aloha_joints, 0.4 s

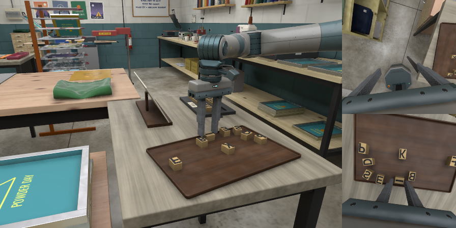R joints 50 78 -48 102 -98 93 124, 502 -563 34, 0 0 -100, 98 -22 0, 41. L joints 101 3 -82 85 -80 99 -96, 565 -98 219, 0 0 -100, 0 -100 0, 128. Torso joints 683. Base. Camera 1047 -86 361, -59 -72 -35, -77 64 -1
[1.756, 0.054, -1.435, 1.486, -1.399, 1.729, -1.684, 1.00, 0.865, 1.357, -0.845, 1.786, -1.705, 1.624, 2.167, 0.32, 0.683, 0.000, 0.000, 0.000]

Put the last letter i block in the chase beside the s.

[1.756, 0.054, -1.435, 1.486, -1.399, 1.729, -1.684, 1.00, 0.855, 1.355, -0.850, 1.783, -1.712, 1.610, 2.166, 0.32, 0.683, 0.000, 0.000, 0.000]
